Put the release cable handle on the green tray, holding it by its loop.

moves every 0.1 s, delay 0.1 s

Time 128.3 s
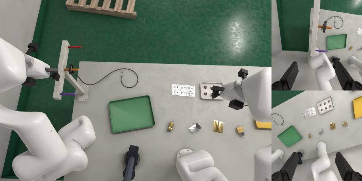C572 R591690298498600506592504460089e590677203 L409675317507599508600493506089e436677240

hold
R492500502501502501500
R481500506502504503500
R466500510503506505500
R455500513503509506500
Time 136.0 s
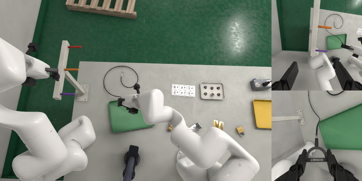C572 R483756307445583506582556485050e574669225 L409675317507599508600492506089e435677240

R518527492517475498500
R519527494517475498500
R518527497518475497500
R517527500518475497500
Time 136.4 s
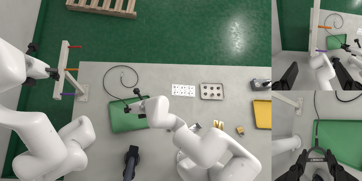C572 R492769304445583508580549535050e576669225 L409675317507599508600493506089e435677240

R517526502517475497500
R517525504517476497500
R516523506517475498500
R515523507517475498500
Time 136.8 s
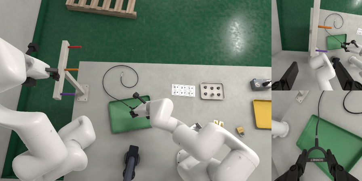C572 R499780305446583508561533572050e575669231 L409675317507599508600493506089e435677240

R515523507517475497500
R514523506517476497500
R513520504516478498500
R512519502514481498500
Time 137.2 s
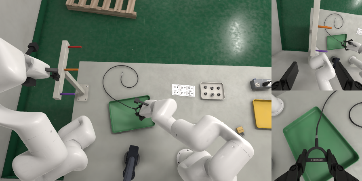C572 R504788308445583509536513592050e572669237 L409675317507599508600493506089e436677240

R511518499510485498500
R510517498506491499500
R506510498503496499500
hold
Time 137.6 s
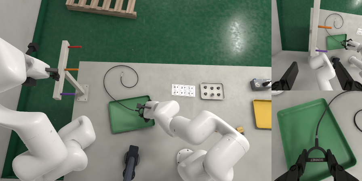C572 R509796307445583510518500598050e569669242 L409675317507599508600493506089e436677240

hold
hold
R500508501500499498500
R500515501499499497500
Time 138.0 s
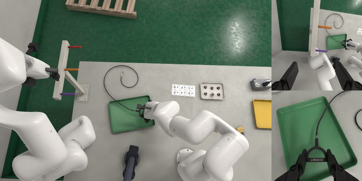C572 R509796307446584510518500598050e569669243 L409675317507599508600493506089e435677240

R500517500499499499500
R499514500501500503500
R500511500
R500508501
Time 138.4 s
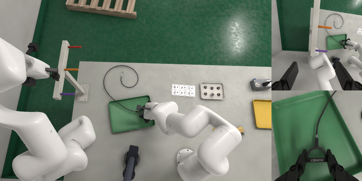C572 R509803307445583509517500599050e565671250 L409675317507599508600493506089e435677240

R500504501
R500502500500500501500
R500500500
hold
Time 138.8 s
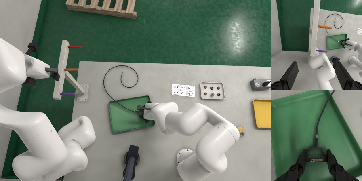C572 R509804308445583510517500599050e564672252 L409675317507599508600493506089e435677240

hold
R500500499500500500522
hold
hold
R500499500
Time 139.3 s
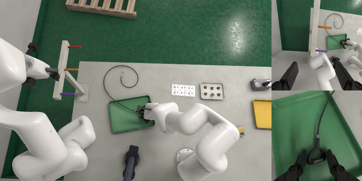C572 R509804307444583509517500599056e564672252 L409675317507599508600493506089e435677240

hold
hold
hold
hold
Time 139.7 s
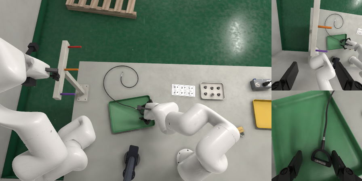C572 R509804307444583510517500599072e564671251 L409675317507599508600493506089e435677240

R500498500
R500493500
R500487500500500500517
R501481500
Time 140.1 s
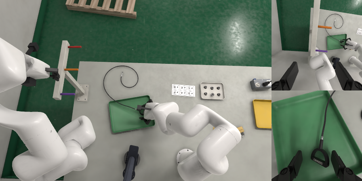C572 R509802307444583510517500599072e565671250 L409675317507599508600493506089e435677240

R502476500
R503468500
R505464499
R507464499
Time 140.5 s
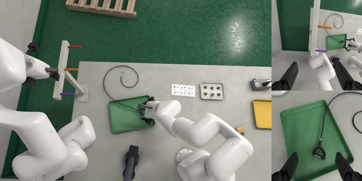C572 R510790307444583510517500599089e571669239 L409675317507599508600493506089e435677240

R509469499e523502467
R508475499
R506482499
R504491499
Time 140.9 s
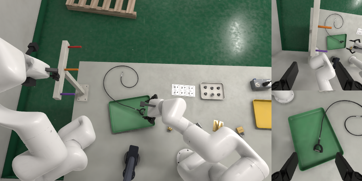C572 R513778306445583510517500599089e581669225 L409675317507599508600492506089e435677240

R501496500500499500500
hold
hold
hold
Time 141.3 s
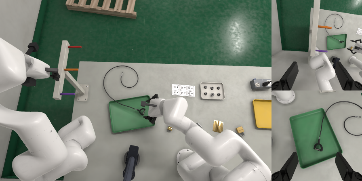C572 R514776306445583509516500599089e582670222 L409675317507599508600493506089e435677240

hold
hold
hold
hold
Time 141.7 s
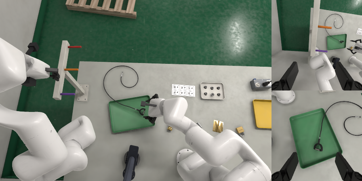C572 R514776306445583509516500599089e582670222 L409675317507599508600493506089e435677240

hold
hold
hold
hold
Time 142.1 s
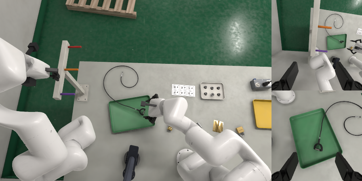C572 R514776306445583509516500599089e582670222 L409675317507599508600493506089e435677240

done
